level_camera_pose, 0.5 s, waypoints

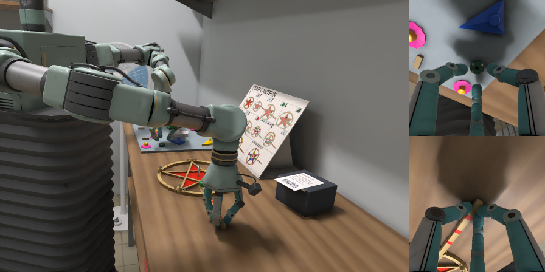R 61 402 664, 0 100 0, -96 0 -28, 7, tips 0 -17 146, 6 6 143, -6 6 143. L -149 367 1212, 0 100 0, 99 0 -15, 36, tips 0 26 146, 22 -13 146, -22 -13 146. Base. Camera 418, 2 28 96, 100 -6 0
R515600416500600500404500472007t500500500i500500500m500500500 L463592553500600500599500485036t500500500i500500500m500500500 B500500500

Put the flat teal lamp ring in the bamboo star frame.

R515601416500600500404500472000t501513494i494490494m505493496 L463598553500600500599500485037t500501500i501500501m499499500 B499501500
